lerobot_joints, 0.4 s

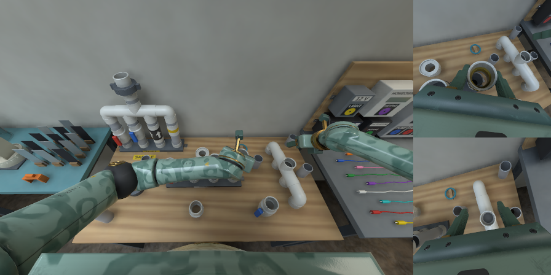R joints 44 67 -61 100 66 -58 55, 505 -400 943, 51 2 -86, 0 -100 -2, 66. L joints 52 2 -84 92 33 -82 86, 444 -141 955, 61 -37 -70, -51 -86 1, 56. Torso joints 424. Base. Head 0 50. Camera 116 0 1457, 64 0 -77, 0 -100 0
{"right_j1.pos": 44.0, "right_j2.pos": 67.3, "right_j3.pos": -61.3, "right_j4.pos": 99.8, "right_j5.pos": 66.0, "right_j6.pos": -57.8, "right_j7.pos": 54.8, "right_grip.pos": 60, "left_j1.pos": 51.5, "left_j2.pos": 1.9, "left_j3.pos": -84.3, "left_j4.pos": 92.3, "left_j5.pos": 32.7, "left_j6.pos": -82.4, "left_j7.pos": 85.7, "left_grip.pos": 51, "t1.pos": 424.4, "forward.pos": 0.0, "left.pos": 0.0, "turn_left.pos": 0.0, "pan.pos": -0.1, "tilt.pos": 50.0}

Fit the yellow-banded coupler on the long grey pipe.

{"right_j1.pos": 44.0, "right_j2.pos": 67.4, "right_j3.pos": -61.3, "right_j4.pos": 99.9, "right_j5.pos": 66.0, "right_j6.pos": -57.8, "right_j7.pos": 54.9, "right_grip.pos": 60, "left_j1.pos": 51.3, "left_j2.pos": 2.3, "left_j3.pos": -86.6, "left_j4.pos": 89.1, "left_j5.pos": 29.5, "left_j6.pos": -77.4, "left_j7.pos": 85.8, "left_grip.pos": 38, "t1.pos": 424.2, "forward.pos": 0.0, "left.pos": 0.1, "turn_left.pos": 0.0, "pan.pos": -0.1, "tilt.pos": 50.0}
